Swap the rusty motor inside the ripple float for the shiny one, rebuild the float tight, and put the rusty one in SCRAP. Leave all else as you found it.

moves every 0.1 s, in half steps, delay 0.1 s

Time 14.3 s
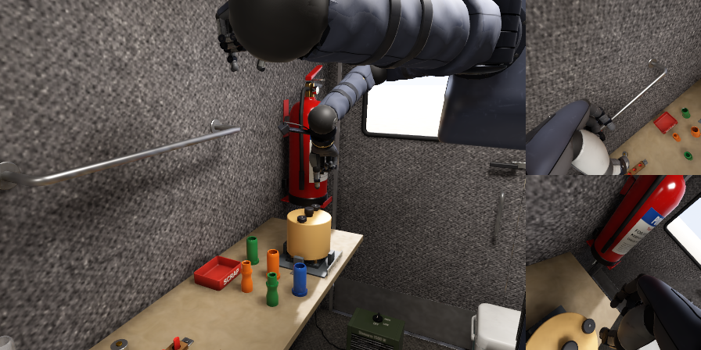C516 R540579511501600500519500598019t515523625i515571625m506543575r490540566l479539560e585501540 L495497429500600500581500442029t515483625i515423626m506456574r490460566l479461560e506486344

R500498500
hold
R500500500
R499516498
R497534497
R496548495
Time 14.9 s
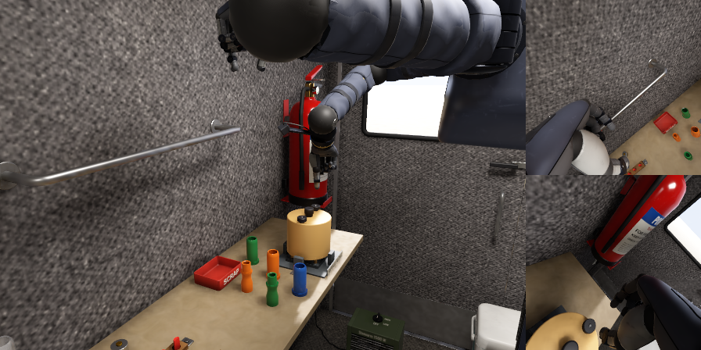C516 R540581511500600500519500598019t515523625i515571625m506543575r490540566l479539560e585502540 L495497429500600500581500442029t515483625i515423626m506456574r490460566l479461560e507486344

R496554495501498502500
R496552495e492526484
R499546498
R500534500
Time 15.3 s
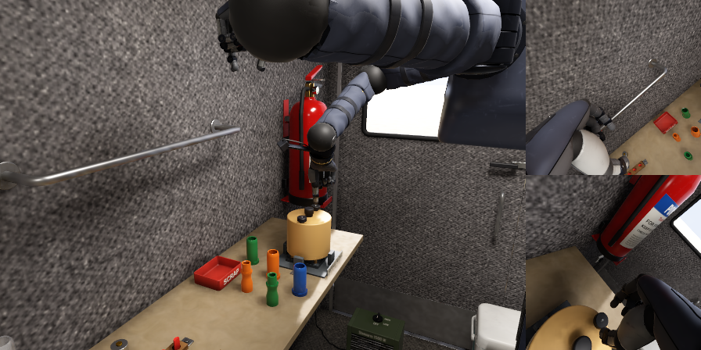C516 R539592510500600500518500598019t515523625i515571625m506543575r490540566l479539560e583508536 L495497429500600500581500442029t515483625i515423626m506456574r490460566l479461560e507486344

R500524500t501505500i500497500
R500512500t501507500i500496500
Ri500496500
Rt500501500i500496500
